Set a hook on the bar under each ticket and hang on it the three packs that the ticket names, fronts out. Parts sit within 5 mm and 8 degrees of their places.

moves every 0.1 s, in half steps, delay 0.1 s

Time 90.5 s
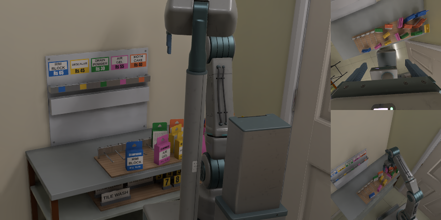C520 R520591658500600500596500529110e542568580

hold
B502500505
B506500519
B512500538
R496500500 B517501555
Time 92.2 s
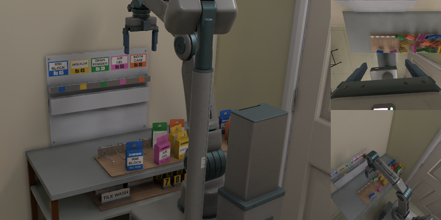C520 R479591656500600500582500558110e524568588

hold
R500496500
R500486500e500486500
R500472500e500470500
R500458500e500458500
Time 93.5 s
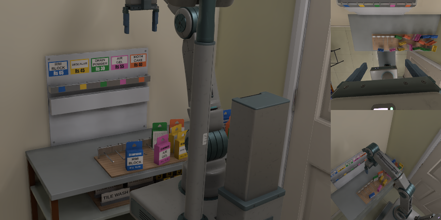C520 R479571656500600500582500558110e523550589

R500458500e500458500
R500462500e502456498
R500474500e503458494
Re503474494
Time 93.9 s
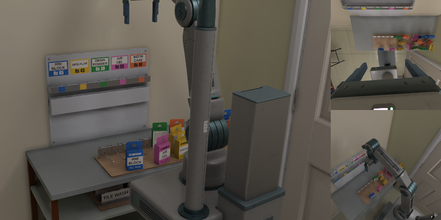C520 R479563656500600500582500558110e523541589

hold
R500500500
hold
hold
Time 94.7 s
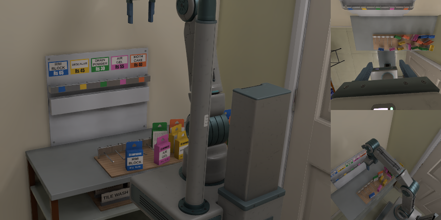C520 R478565656500600501582500558070e525538587

R470616497504502504468
R467626495504502504500
R465630495506504503500
R463632496506504503500
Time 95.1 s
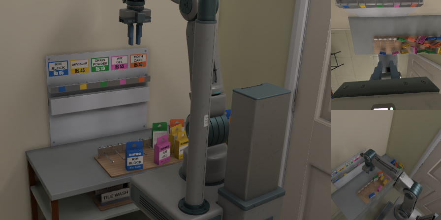C520 R472587655498600503583500556020e526536582

R465632495506502503500
R465632495504502504500
R465630495505504506500
R466632497507504505500
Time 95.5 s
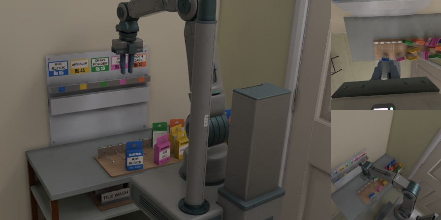C520 R464615653496600507584500555020e524537584

R466630497506502503500
R463630496506502503500
R464632498506502503500
R465632495506502503500
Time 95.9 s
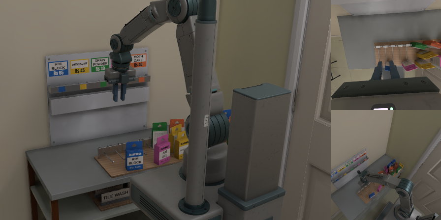C520 R457643653493599511585500553020e516541592

R465632495506504503500
R466630497506504503500
R468620497504502504500
R472606497504502504500
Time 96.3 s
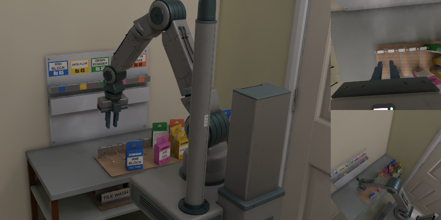C520 R450671652491598516586499551020e501549602

R480578498504502504500
R486548497
R494520501
R498506500
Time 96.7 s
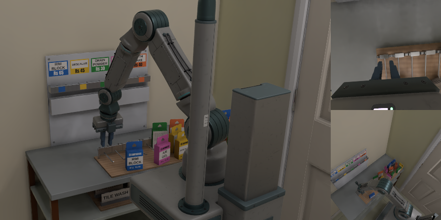C520 R445688651490598518587500550020e490558607

hold
hold
hold
R500516498
R500532496
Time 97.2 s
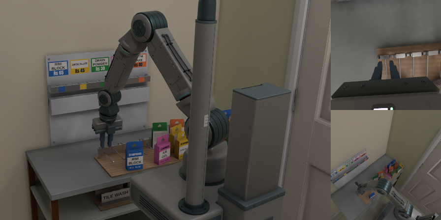C520 R445689651490598518587500550020e489559607

R500546496500498500500
R500548498
R500534500
R498516500500500500480
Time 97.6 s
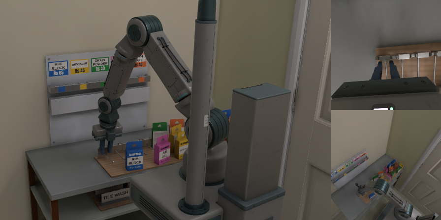C520 R445697650489598518586500550020e485564610

hold
hold
hold
R500498502
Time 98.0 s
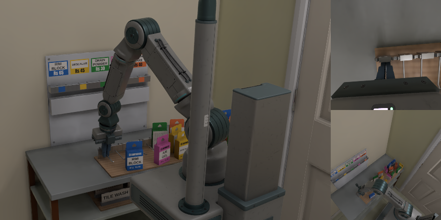C520 R444699650489598518586500550003e483565610

R500486502
R500468500
R500436500
R498410502
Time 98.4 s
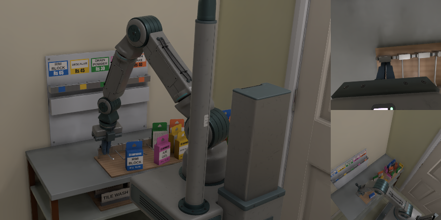C520 R445695650490598518586500550003e485563610

R483396508
R464394518
R440398528
R425402536
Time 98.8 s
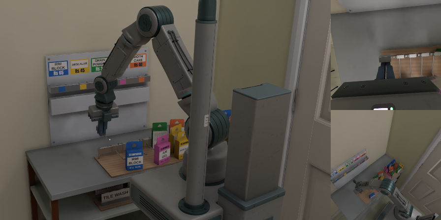C520 R439674653489598518586500550003e494554604

R417406538
R416408541498500498500
R418406540
R418406540
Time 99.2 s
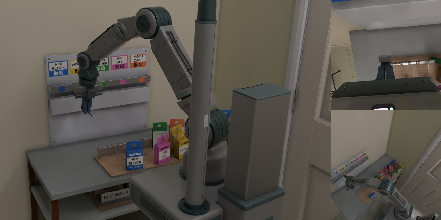C520 R422654660491598517586500550003e492555604

R420410540
R422418542500500500500
R432438545
R444458544
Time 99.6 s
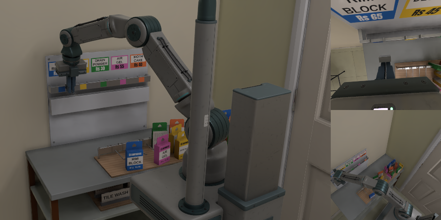C520 R406636669491598516586500550003e484563608

R461478536
R478492524
R491500513
R499500506500500500500
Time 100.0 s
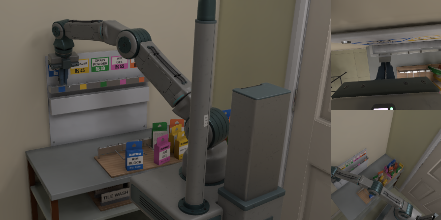C520 R399632675491598516586500550003e476574614

hold
hold
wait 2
R498506500
R496514500
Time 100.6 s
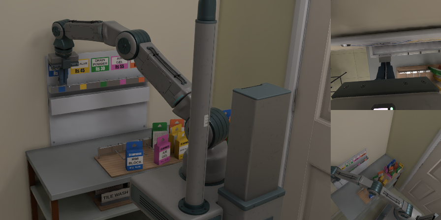C520 R399632675491598516586500550003e476575614

R496522502
R498524502500500502500
R500528502
R500532500
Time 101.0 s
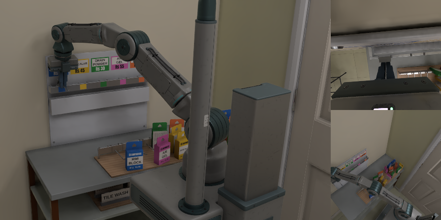C520 R398636676491598516586500550003e475576615

R500530500
R500524500
hold
hold
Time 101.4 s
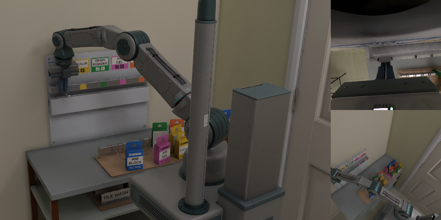C520 R398642676490598516586500550003e475576615

R500500500
hold
R500500500500500500517
hold
R502498500
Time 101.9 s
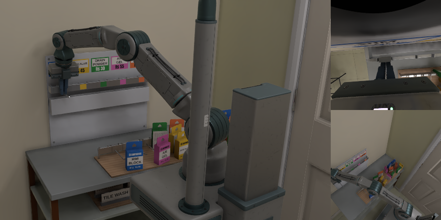C520 R398643676490598516586500550018e475576615

R505488493
R511474485
R521456472
R536452462
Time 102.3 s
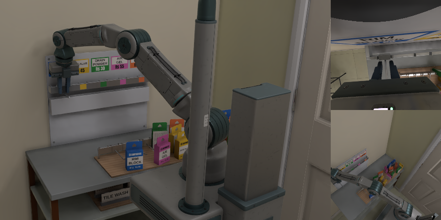C520 R399640674490598516586500550020e477574614

R556480460
R571520465
R582560472500500500500
R586584477
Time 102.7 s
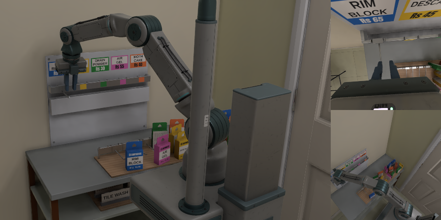C520 R410637667490598517586500550020e486561607

R590596477
R590598479500500500500
R590598479
R590596479
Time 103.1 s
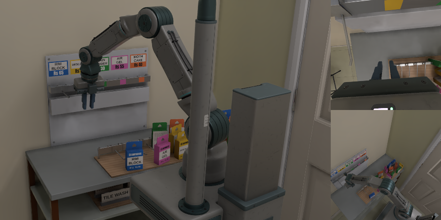C520 R428655663489598517586501551020e494554604

R588598479502500500500
R584598480
R574594481
R559586486
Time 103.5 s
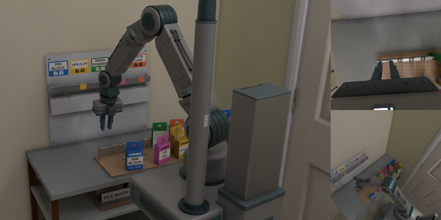C520 R446676658489598518586500551020e497554606

R537566492
R518544496
R506520497
hold
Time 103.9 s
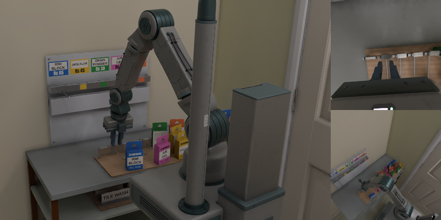C520 R455690656489598518586500551020e494558611

hold
hold
hold
R500512500
R500526502
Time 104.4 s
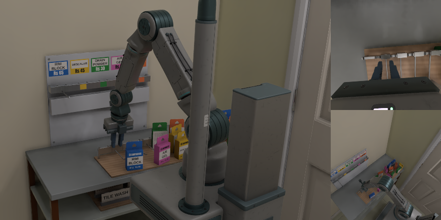C520 R455691656489598518586500551020e494558612

R500540502
R500542500
R500530500
R500514500500500500480
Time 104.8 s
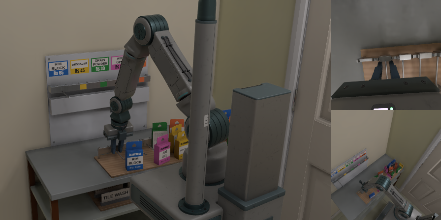C520 R455699656489598518586500551020e490563615

hold
hold
hold
R502498500
R502488500
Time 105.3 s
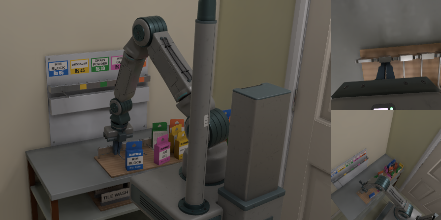C520 R455699656489598518586500551003e489564615

R500470500
R500442498
R498416500
R487398509
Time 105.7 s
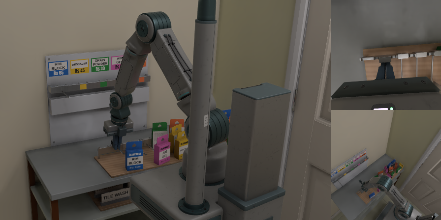C520 R455691656489598518586500551003e492560613

R472392523
R453398537e531478485
R440404546
R435406551498502500500
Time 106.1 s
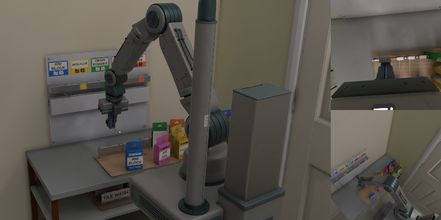C520 R448669662490598518586500551003e501552607

R433404551498500500500
R433406551
R433408553500500500500
R433412553
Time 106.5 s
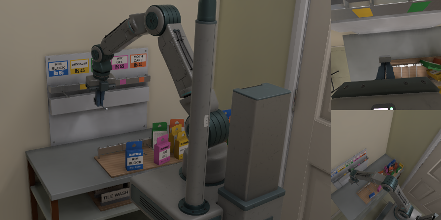C520 R434650672490598517586500550003e500553608

R437422552498500500500
R445440552
R455460549500500500500
R469480535
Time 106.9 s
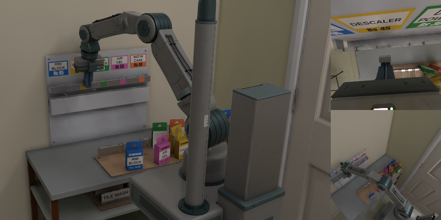C520 R422635683490598515586501550003e493561614

R482494524
R493498513
hold
hold
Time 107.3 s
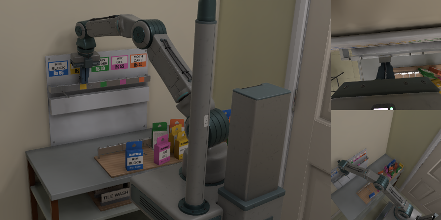C520 R418633687490598516586501550003e489567618

hold
R500510502
R500520504
R500530504
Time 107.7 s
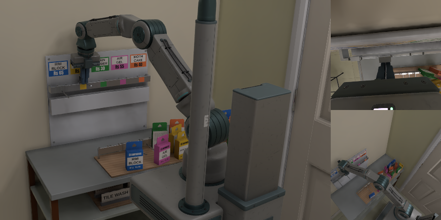C520 R418635687490598516587501550003e489567618

R500534502
R500532500
R500526500
R500516500
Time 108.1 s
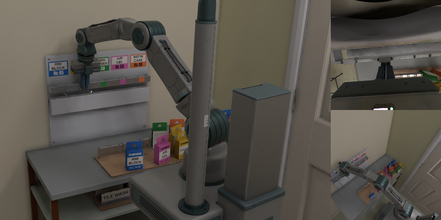C520 R418641688490598516587501550003e488568619

hold
hold
hold
R500500500500500500517
R500498500
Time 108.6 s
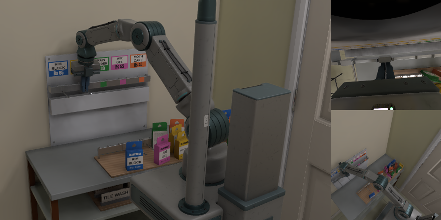C520 R418643688490598516587500550003e488569619

R503488494
R509476485
R521458472
R534452460
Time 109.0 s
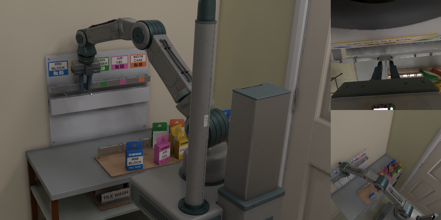C520 R419640686490598516587500550020e489567618

R552476455
R566514455
R576554460500500500500
R581578464
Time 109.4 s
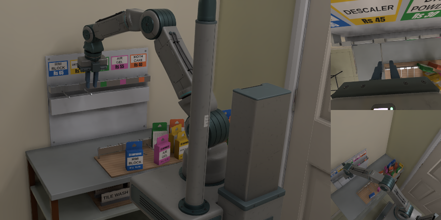C520 R429636678490598516586501550020e497556610

R583592466502500500500
R583594466
R583594464
R581594466500500500500
